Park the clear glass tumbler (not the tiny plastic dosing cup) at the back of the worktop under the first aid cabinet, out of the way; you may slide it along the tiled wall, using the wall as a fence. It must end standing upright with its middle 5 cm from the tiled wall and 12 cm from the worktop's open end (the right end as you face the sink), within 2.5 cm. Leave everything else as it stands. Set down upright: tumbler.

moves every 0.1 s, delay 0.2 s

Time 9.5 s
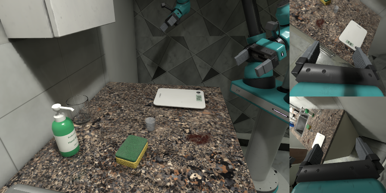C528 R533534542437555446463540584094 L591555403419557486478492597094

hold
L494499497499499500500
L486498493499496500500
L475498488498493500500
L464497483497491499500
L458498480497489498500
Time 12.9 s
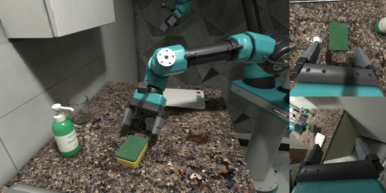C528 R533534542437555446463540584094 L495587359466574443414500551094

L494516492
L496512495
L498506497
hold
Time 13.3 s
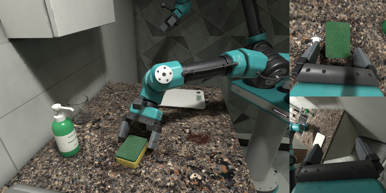C528 R533534542437555446463540584094 L491596355466575443415500552094

hold
L500500500500500500460
L500500500500500500460
L500500500500500500460
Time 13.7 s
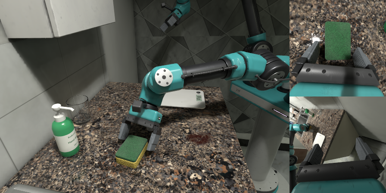C528 R533534542437555446463540584094 L491596355465574443415500552094

L500500500500500500460
L500500500500500500463
hold
hold
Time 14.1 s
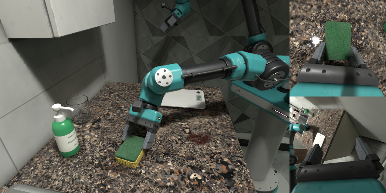C528 R533534542437555446463540584094 L491596355465574443415500552059

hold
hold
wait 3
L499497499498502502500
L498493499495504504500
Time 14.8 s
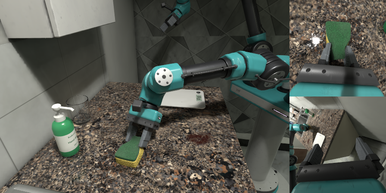C528 R533534542437555446463540584094 L491596355465574443415500552037

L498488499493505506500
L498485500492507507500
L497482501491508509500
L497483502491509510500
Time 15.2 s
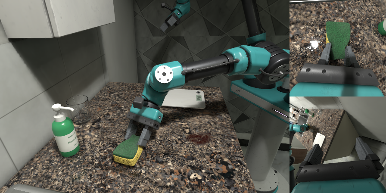C528 R533534542437555446463540584094 L490593354458568440417499556040

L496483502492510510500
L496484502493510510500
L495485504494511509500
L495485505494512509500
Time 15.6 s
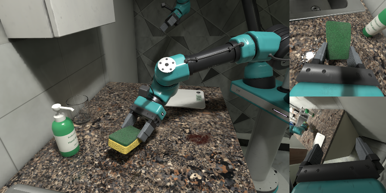C528 R533534542437555445463540584094 L489586355441553439426495567057

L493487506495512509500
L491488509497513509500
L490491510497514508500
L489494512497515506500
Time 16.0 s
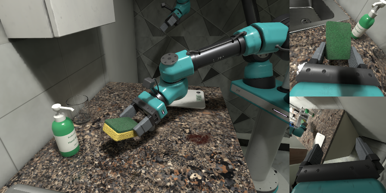C528 R533534542437555445463540584094 L487579357424538447440492580063

L488498512498516505500
L488501512499516503500
L487504513499516501500
L487506512499515500500
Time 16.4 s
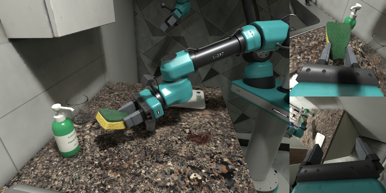C528 R533534542437555446463540584094 L482577362411528465461490592037

L490506508499512499500
L493504505499508499500
L493503505499506498500
L493503505500506497500
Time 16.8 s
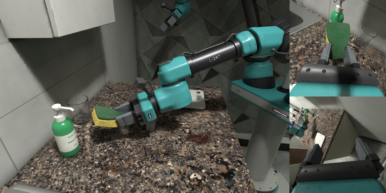C528 R533534542437555446463540584094 L477579367405528485482491598037

L493502505500506497500
L491505507498506495500
L488509508496507493500
L487508509496507493500
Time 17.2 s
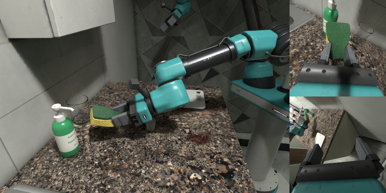C528 R533534542437555446463540584094 L474580369405531495492492599037

L489509507496505493500
L492505505496502495500
hold
L499501500
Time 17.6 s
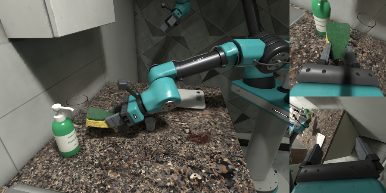C528 R533534542437555446463540584094 L469584373409541502501498600037

hold
L500500500
hold
L495502502500500501500
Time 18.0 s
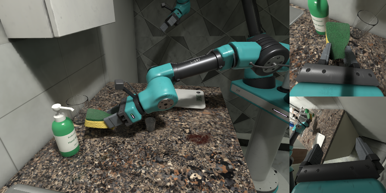C528 R533534542437555446463540584094 L468585373410543501501500600037

L487505506500499503500
L481510510500498504500
L478513512500497506500
L481513514500497506500
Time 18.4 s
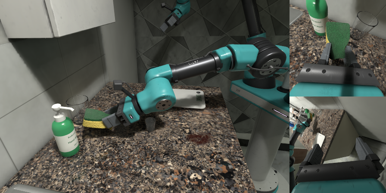C528 R533534542437555446463540584094 L465586375409541500500500600037

L486509517499498505500
L490504519499500504500
L493502520500501502500
L495500520500502501500
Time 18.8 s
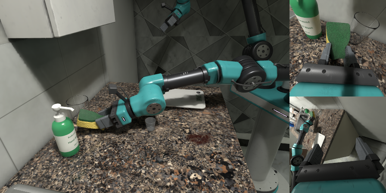C528 R533534542437555446463540584094 L458590381406534497497500600037

L496501522500503500500
L496500522500503500500
L496501523500503500500
L498501525500503498500
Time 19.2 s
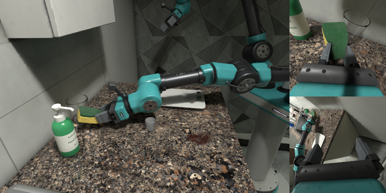C528 R533534542437555446463540584094 L455591390405532500500500600037

L500500528500504496500
L503498532500506495500
L505499533500507494500
L507498535500507494500
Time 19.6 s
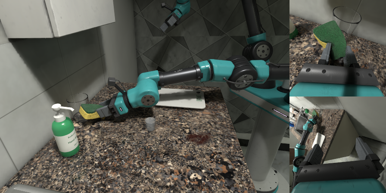C528 R533534542437555446463540584094 L455591401406535504504500600037

L507498535499507495500
L507497534499506496500
L507498535500506496500
L507498534500506496500
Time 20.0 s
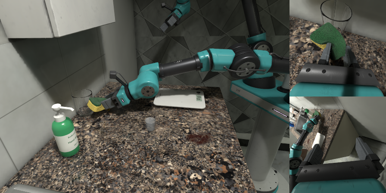C528 R533534542437555446463540584094 L457591414410542512513500599036

L506497534499506497500
L506498533499505497500
L506498533500505498500
L505498530500505498500
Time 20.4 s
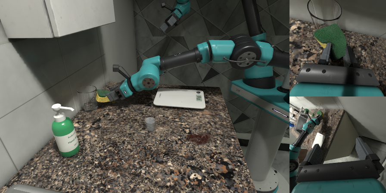C528 R533534542437555446463540584094 L461590429414547518520500598037

L505499525500504498500
L504499520500503499500
L503499513
L501500507500501499500
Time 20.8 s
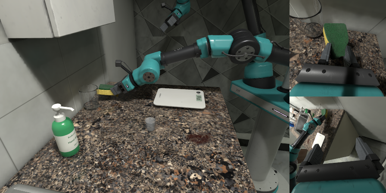C528 R533534542437555446463540584094 L463589442416550523527500596037

hold
hold
hold
L510496497499501498500
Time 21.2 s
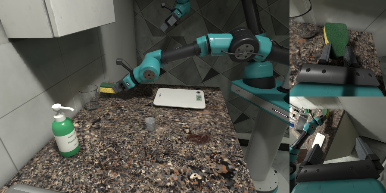C528 R533534542437555446463540584094 L464589445417550525528499596037

L519493492499502496500
L523489482497502495500
L523490472494502495500
L515490464490502498500
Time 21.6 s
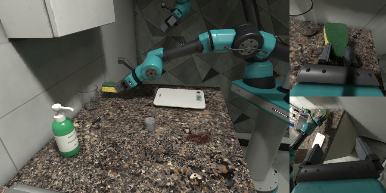C528 R533534542437555445463540584094 L468587444419553525530500595037

L506493458486502501500
L498494458484503502500
L494495458484504503500
L492497458483503504500
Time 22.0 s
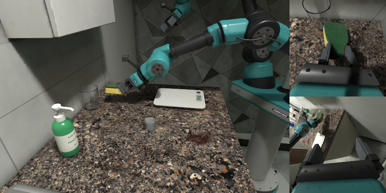C528 R533534542437555445463540584094 L475584429421558519533513594037

L491499460483502504500
L487502460485501504500
L482505459487500505500
L476507473492498507500
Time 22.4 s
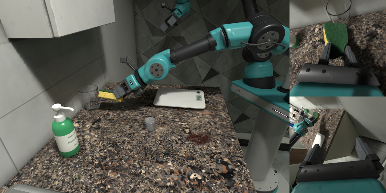C528 R533534542437555445463540584094 L471582411419558509536538586037

L471509486496496509500
L471511497497496510500
L474511505498497511500
L481509508500498510500
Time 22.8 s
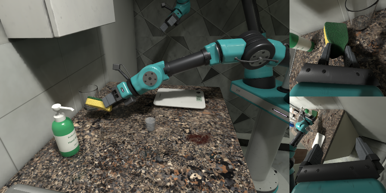C528 R533534542437555446463540584094 L461585399413550499529552580037

L489506507500498507500
L494503504500498504500
hold
L500500500
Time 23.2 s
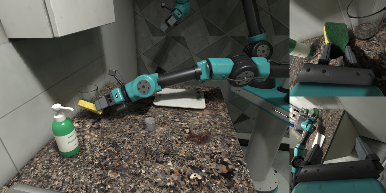C528 R533534542437555446463540584094 L453588401408538495519556580037

hold
hold
hold
hold
